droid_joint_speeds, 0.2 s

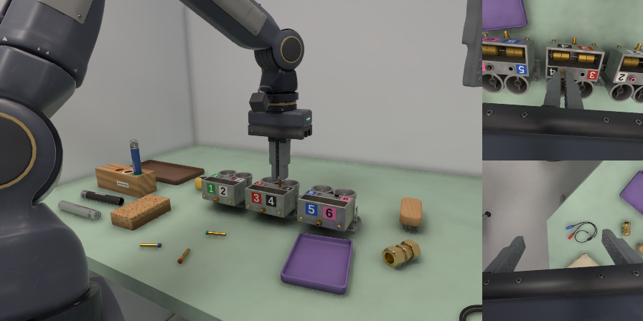R joints -38 26 -7 79 -14 86 34, 439 -44 288, 0 0 -100, 0 100 0, 110. L joints 15 23 -7 96 -20 56 29, 441 392 99, 0 0 -100, -65 76 0, 5. Torso joints 466. Camera 212 -166 294, 25 93 -27, 96 -27 -4

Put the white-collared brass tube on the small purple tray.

[0.00, 0.00, 0.00, 0.00, 0.00, 0.00, 0.00, 0.00, -0.08, -0.15, 0.02, -0.10, 0.02, 0.27, 0.00, 1.00, 0.000]
